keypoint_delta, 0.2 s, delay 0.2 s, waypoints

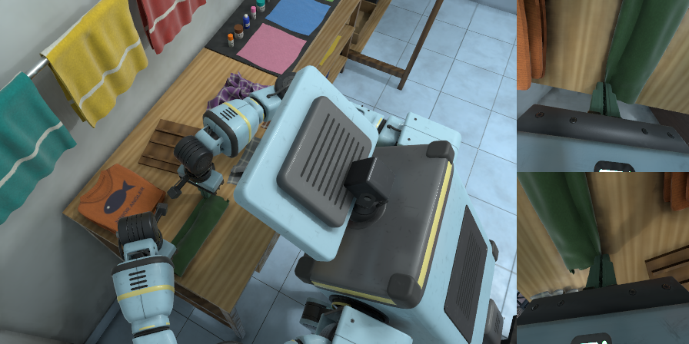R -165 986 472, 1 100 0, -88 1 48, 2. L -269 985 286, 0 100 1, 88 1 -48, 3. Base. Camera 1811, -1 88 48, 100 2 0

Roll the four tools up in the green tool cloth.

R506508497503501496495501501 L505508496505499498497499502 B500500500
